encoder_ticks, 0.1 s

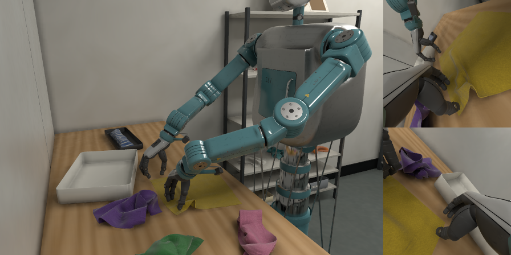R joints 50 15 -64 65 17 -56 54, 586 -112 37, -1 0 -100, 100 0 -1, 37, tips 15 21 124, 21 73 125, 4 73 125. L joints 54 10 -52 38 82 -52 -85, 578 98 27, 20 0 -98, -12 99 -2, 47, tips 15 -15 124, 21 -80 125, 4 -73 125. Torso joints 376. Base. Camera 849 914 532, -36 -89 -29, -92 38 -2
2615,2223,1322,2786,2246,1408,2664,37,15,21,124,21,73,125,4,73,125,2663,2166,1462,2476,2976,1452,1085,47,15,-15,124,21,-80,125,4,-73,125,376,0,0,2048

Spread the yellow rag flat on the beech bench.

2632,2239,1311,2824,2265,1377,2671,38,15,21,124,21,73,125,4,74,125,2651,2207,1453,2572,2948,1453,1194,40,15,-20,124,21,-74,125,4,-74,125,376,0,0,2048
